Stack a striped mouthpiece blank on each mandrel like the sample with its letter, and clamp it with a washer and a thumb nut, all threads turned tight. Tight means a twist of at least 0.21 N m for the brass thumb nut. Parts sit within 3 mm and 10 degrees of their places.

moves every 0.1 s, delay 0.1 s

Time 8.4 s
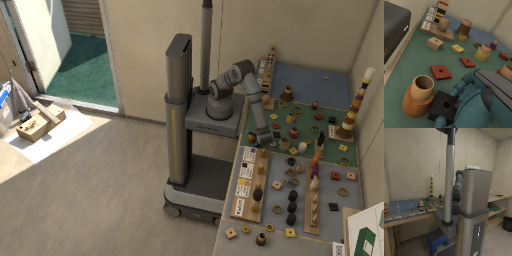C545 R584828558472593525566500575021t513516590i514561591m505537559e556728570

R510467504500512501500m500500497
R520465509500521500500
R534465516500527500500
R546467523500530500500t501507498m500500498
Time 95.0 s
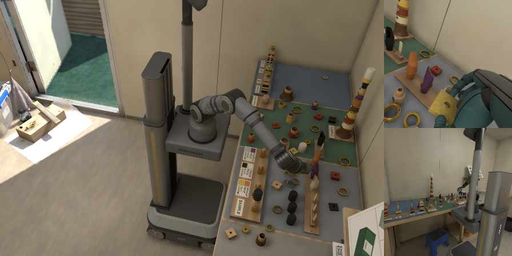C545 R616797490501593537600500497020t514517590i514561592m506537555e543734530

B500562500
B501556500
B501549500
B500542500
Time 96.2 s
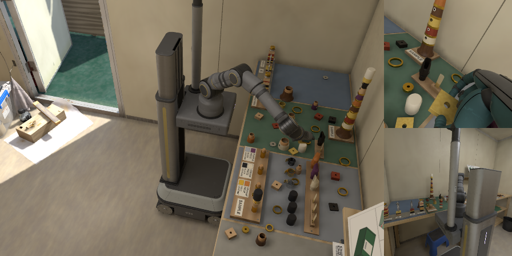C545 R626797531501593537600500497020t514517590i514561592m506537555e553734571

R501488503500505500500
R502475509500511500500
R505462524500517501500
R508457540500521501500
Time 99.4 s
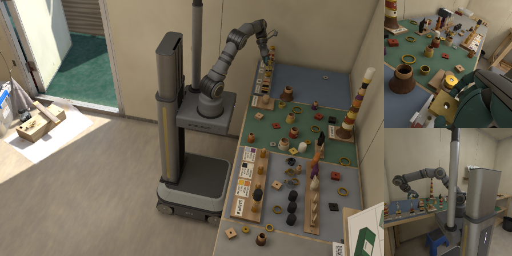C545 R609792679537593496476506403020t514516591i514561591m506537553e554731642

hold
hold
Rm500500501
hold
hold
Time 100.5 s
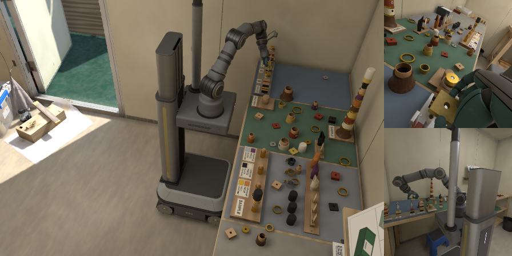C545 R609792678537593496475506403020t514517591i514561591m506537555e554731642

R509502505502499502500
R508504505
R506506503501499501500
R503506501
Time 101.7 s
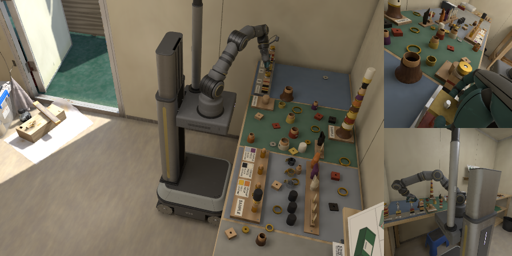C545 R612800681535594499476507403020t514516591i514560591m506537554e557735645

Rt500507498i501493498m500500499
R500500498t500508498
R500506499499498500500
R500513499498497501500
R500526499497498501500
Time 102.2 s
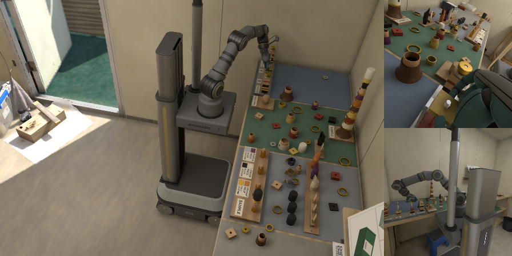C545 R612801681535594499477507403020t514516591i514560591m506537553e557735645

R500535499497499501500
R500537499497500501500
R500532499498500501500t500506498i501494498e502515513
R500522499t500502499i500498499e499511511
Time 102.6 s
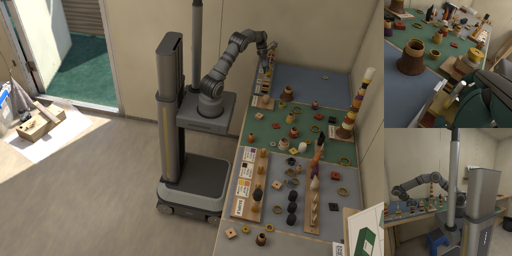C545 R612812681534594495479503402020t514516591i514560591m506537553e559740648

R500513499t500499500i500501500
R500506499500500500500t500498500i500501500
Rt500497500i500501500
Rt500497500i500502500
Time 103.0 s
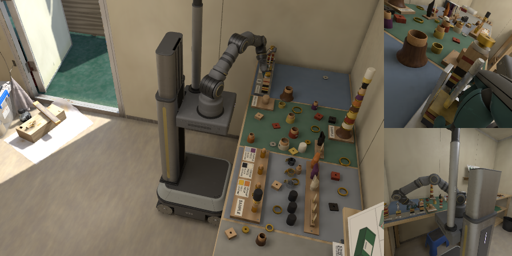C545 R612819681533594494479502402022t514515591i514562592m506537553e559743651

Rt499495500i499506500m500500501
Rt498497500m500499505
Rm500500505
R500497499m500500505
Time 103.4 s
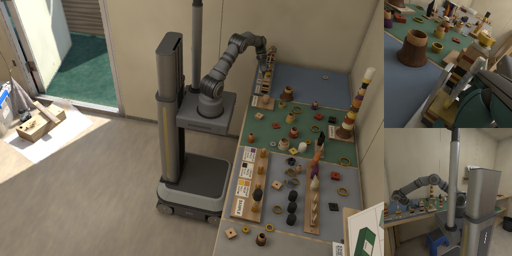C545 R612819681533594494479501402029t513511591i513566592m506537555e559743651

R500488499m500500505
R500476499
R501462499
R502452498500499500500
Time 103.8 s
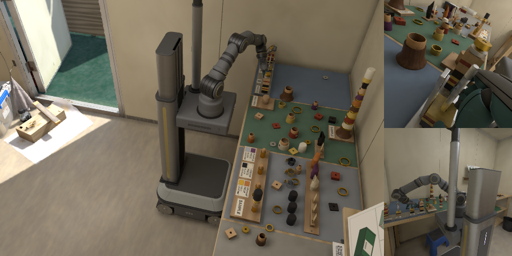C545 R612815681533594494479502402029t512511591i513568592m506537561e558741651

R505445494500498500500
R509443489500495500500
R517451480500491500500
R526464472500487500500
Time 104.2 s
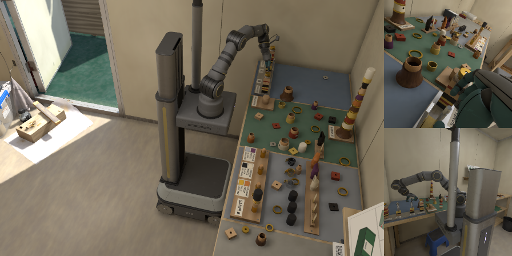C545 R614796679533594495481502402029t512511591i513568592m506537562e555735646

R536482461499482499500
R542497454499478499500
R544511451499477499500
R541519454500478499500
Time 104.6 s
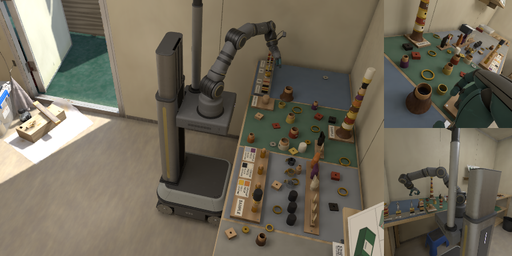C545 R625788667534594502502501400029t512511591i513568592m506537562e553727637

R533523463500482499500
R523521474500487499500
R512514486
R505506494
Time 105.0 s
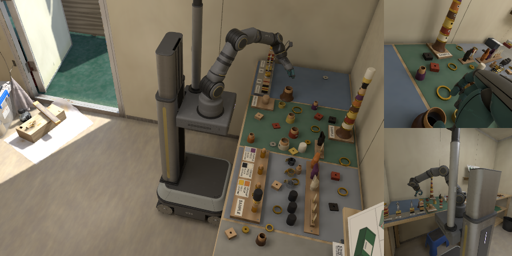C545 R638795653533594509526501403029t512511591i513568592m506537562e554725630

hold
hold
hold
R500500499 B500496500
B500492500
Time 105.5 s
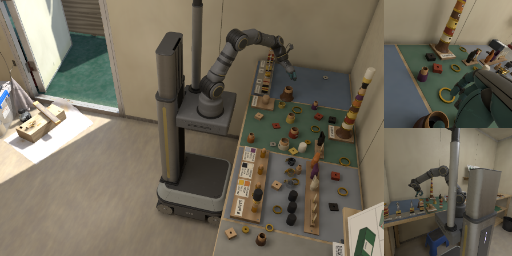C545 R639797652533594510528501404029t512511591i513568592m506537562e554725630

B500492500
hold
hold
hold
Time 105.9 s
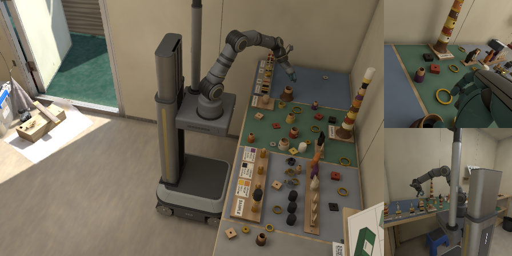C545 R638797649533594510527501404029t512511591i513568592m506537562e553725627

hold
R501499497500499500500
R509499490500495500500
R519499479501491500500
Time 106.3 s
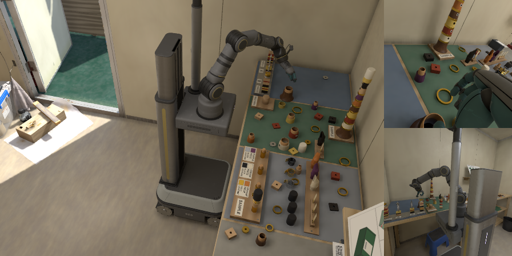C545 R639797649533594510528500404029t512511591i513568592m506537562e553725627

R531501465501485499500
R540505455501479499500
R546509449500475499500
R549511446500474499500
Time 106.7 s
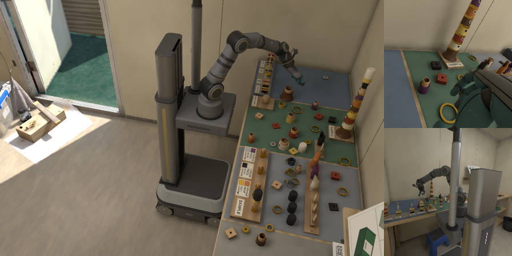C545 R648797639531594516544501410029t512511591i513568592m506537562e555724622

R550513445500474499500
R551514445501473499500
R550517446501473499500
R550520446501474498500
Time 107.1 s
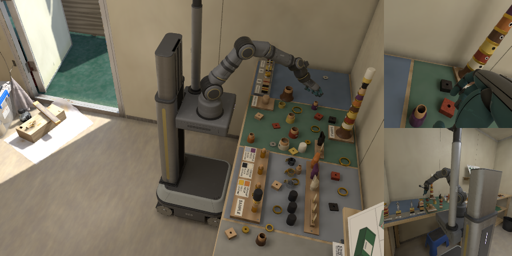C545 R666802620524594526571501429029t512511591i513568592m506537562e563727613

R548523448501475498500
R544526451501477498500
R533527461502483498500
R522526473502489499500
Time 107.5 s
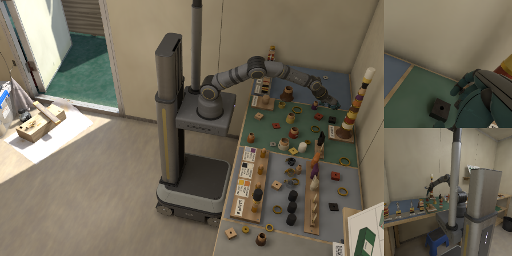C545 R683810602515593532589501455029t512511591i513568592m506537562e577743592

R511517487501494499500
R504508495
hold
hold
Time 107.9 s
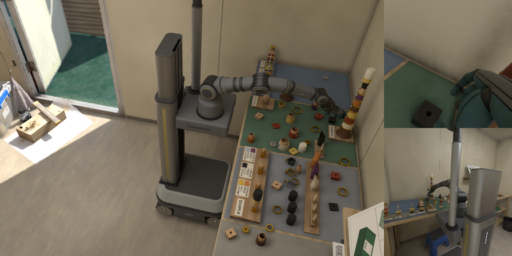C545 R689817595513593535594500465029t512511591i513568592m506537562e581755585

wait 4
R499500501
hold
hold
hold
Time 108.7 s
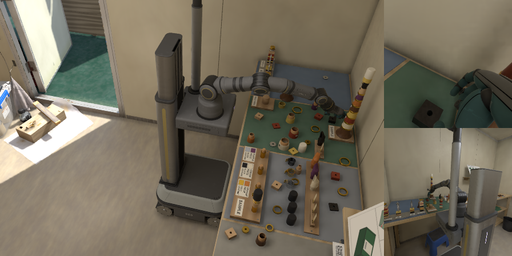C545 R688818596513593535594500465029t512511591i513568592m506537562e581755585

R502510505
R503521510
R503527511
R502524507t501503500i500497500
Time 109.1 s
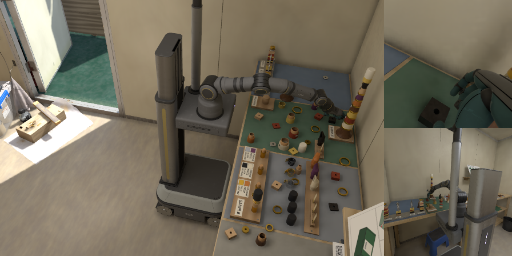C545 R689822598513593535594500465029t512511591i513568592m506537562e582757586

R501515503t501506500i500495500
R501507501i501495500
Ri501495500
Ri501495500
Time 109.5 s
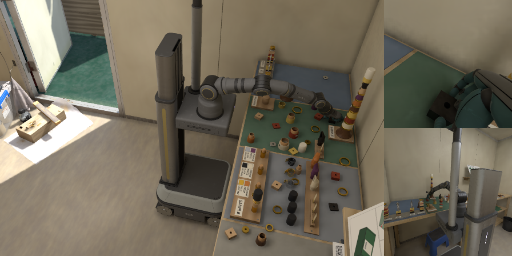C545 R690828599513593535594500465022t513515591i514563592m506537562e584760587

Rt500497500i500499500
Rt500501499i500497499
Rt500505498i500495497m500500497
R499498499t500507498i501494497
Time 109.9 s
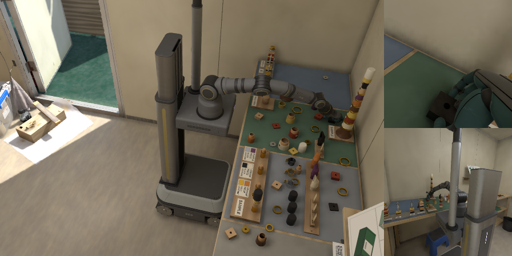C545 R690828599513593535594500465022t513515591i514561591m506537562e584760587

R499488499
R498476501500501500500t501508498i501492498m500500497
R491466508500504500500
R482461518500509500500m500500497e483456515
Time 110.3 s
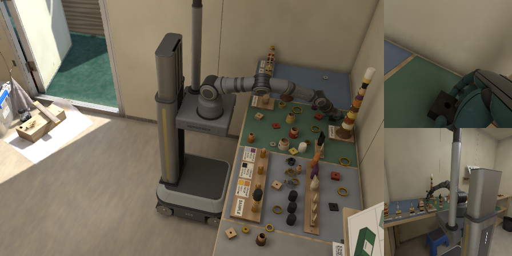C545 R689823600513593535593500464020t514517590i514561591m506537558e583758587

R469462530500515501500e475443532
R460464538501520501500m500500498
R453468543501524501500
R451471544501526501500t500507498m500500498
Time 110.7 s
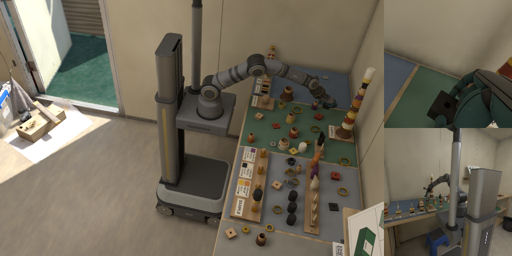C545 R678810611519593532585501447020t514517590i514561591m506537555e575739598

R450474546501526501500
R449476547500526501500
R448479548500527501500m500501499
R448481548500527501500
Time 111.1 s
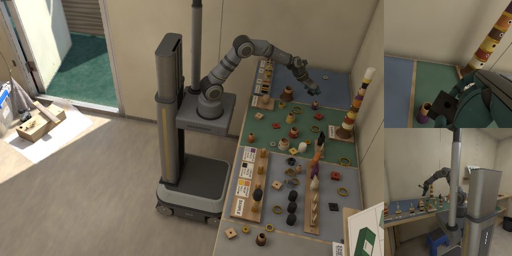C545 R660800628528592526563502422020t514517591i514561591m506537554e560726617

R449483549500527501500
R448484549501527501500
R448485550501527501500
R447486550501527501500
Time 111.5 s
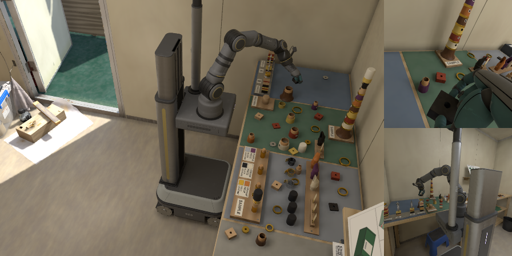C545 R642794645536592516533504406020t514517591i514561591m506538553e551723625

R447488551500527501500
R447490551500527501500
R449493550500527501500
R452496546501525501500
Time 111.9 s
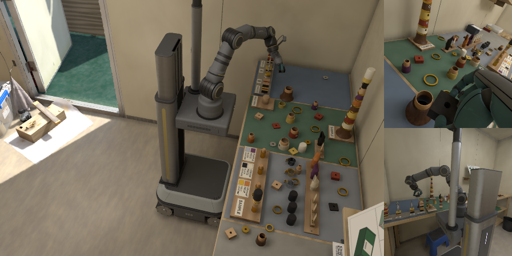C545 R623789663539592504499504400020t514517591i514561591m506538553e549725633

R460501537501520501500
R471505526501514501500
R484505515500508501500
hold
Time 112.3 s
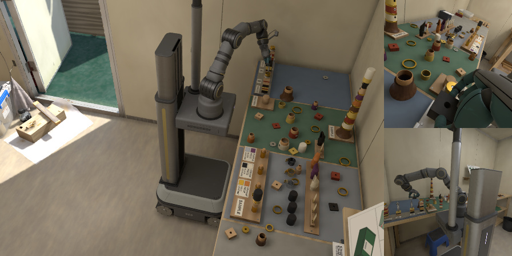C545 R610790676539592495476505403020t514517591i514561591m506538553e549730642

hold
R500500499
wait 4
R501500498
hold
hold
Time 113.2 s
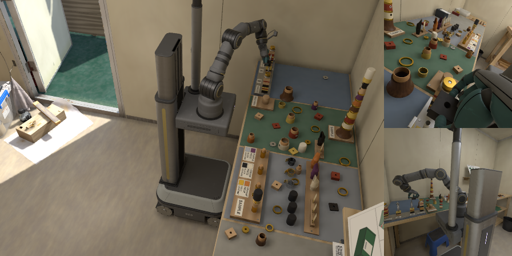C545 R609790677538592494474505403020t514517591i514561591m506538553e549732644

hold
R505499503
R508499508499499500500
R510501510
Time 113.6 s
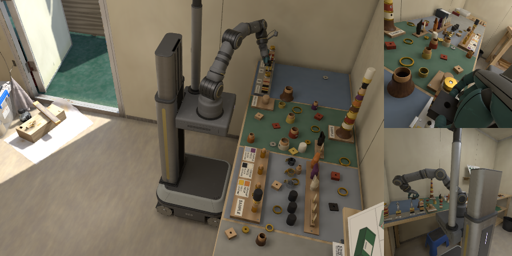C545 R610790677538592494474505403020t514517591i514561591m506538553e550732644

R509504509499498499500
R506505505
R503506502
R501508500
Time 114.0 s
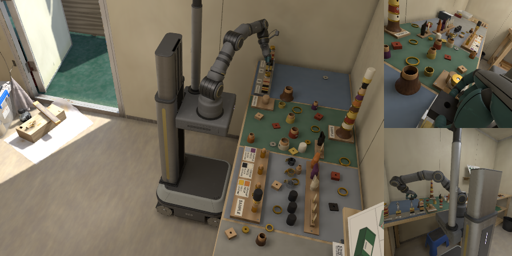C545 R613792681539592494476504403020t514517591i514561591m506538553e552736647

R500510499
R500513499
R500514499
R500511499
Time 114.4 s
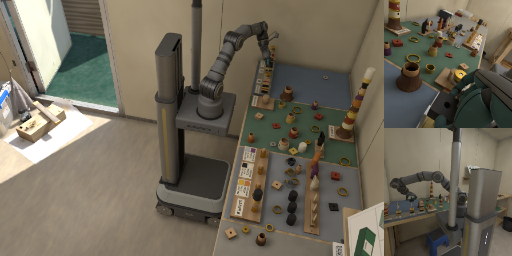C545 R613796681539592494476504403020t514517591i514561591m506538553e552737648

hold
hold
hold
R500505499500500501500
R500513499499501502500
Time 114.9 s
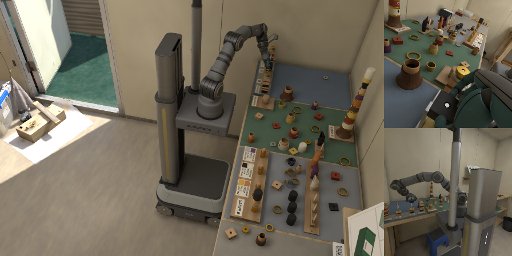C545 R613798681539592494476504403020t514517591i514561591m506538553e553738648

R500524499498501502500e508512505
R501531500497500501500e509515507
R501532500
R500528499498500500500t499505498i501493498
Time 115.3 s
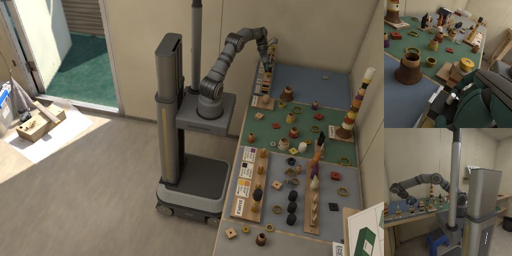C545 R613806681537592492475501403020t514517591i514561591m506538553e555741650

R500519499t500502500i501498500
R500511499t500499500i500501500
R500505499t500498500i500501500
Rt500498500i499502500
